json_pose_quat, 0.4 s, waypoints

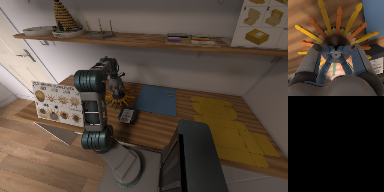R 301 -472 122, 0 0 -100, -37 93 0, 22, tips 0 -19 157, 20 0 157, 0 22 157, -21 0 157. Base. Head -78 44. Camera -43 82 675, 15 -70 -69, -98 -21 0
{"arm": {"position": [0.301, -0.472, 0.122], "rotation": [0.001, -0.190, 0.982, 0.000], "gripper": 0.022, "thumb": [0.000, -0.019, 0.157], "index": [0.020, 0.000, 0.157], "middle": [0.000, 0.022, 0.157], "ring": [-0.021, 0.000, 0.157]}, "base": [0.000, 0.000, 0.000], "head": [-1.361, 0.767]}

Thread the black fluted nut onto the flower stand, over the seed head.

{"arm": {"position": [0.304, -0.474, 0.123], "rotation": [-0.003, -0.141, 0.990, -0.001], "gripper": 0.008, "thumb": [0.000, -0.007, 0.152], "index": [0.002, 0.002, 0.147], "middle": [0.001, 0.003, 0.148], "ring": [-0.005, 0.002, 0.148]}, "head": [-1.360, 0.767]}
